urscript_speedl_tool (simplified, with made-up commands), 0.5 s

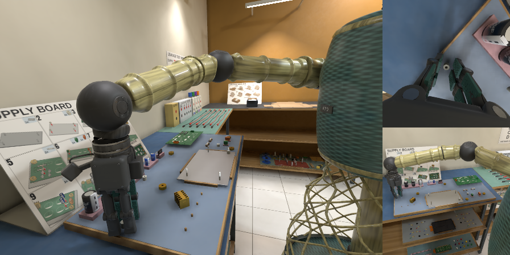R -151 263 311, -1 100 0, -12 0 99, 26. Base. Camera 300, -1 24 97, 100 5 0

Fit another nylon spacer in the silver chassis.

speedl(in_tool([0.000, 0.000, 0.000, 0.00, 0.00, 0.00]), a=5)
rq_move(255)
set_base([0.000, 0.000, 0.000])
